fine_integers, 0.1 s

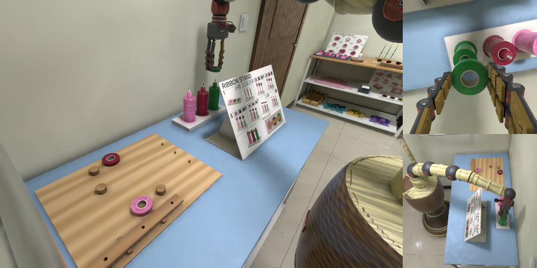R 757 -411 1029, 0 1 -100, 25 97 1, 55. Base. Camera 288 416 1262, 44 -70 -55, -83 -56 5
75707,-41081,102897,-3911,-31123,-175,5497,0,0,0

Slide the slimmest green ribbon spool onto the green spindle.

75691,-42337,100517,-3914,-31153,-71,4541,-6,-7,-3
